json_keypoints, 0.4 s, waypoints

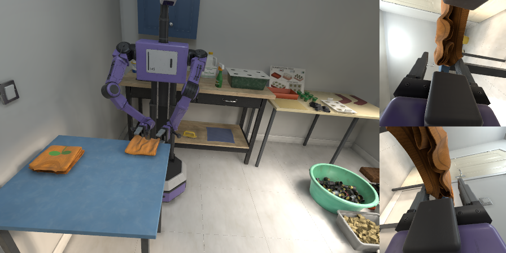R 417 -112 802, 98 -18 0, 0 0 100, 72. L 418 22 801, 94 -35 0, 0 0 -100, 70. Base. Camera 1477 137 1507, -87 6 -49, 1 100 9
{"right": {"points": [298.4, -90.6, 802.5, 416.4, -111.7, 755.9, 416.7, -112.1, 848.3]}, "left": {"points": [305.3, 63.8, 801.8, 417.6, 22.0, 756.5, 417.8, 21.6, 846.2]}, "base": [0.0, 0.0, 0.000]}

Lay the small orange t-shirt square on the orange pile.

{"right": {"points": [298.9, -90.4, 804.5, 416.8, -111.7, 760.8, 417.1, -112.1, 847.2]}, "left": {"points": [305.2, 63.8, 802.7, 417.6, 21.8, 760.8, 417.6, 21.7, 844.5]}, "base": [0.1, 0.0, 0.000]}
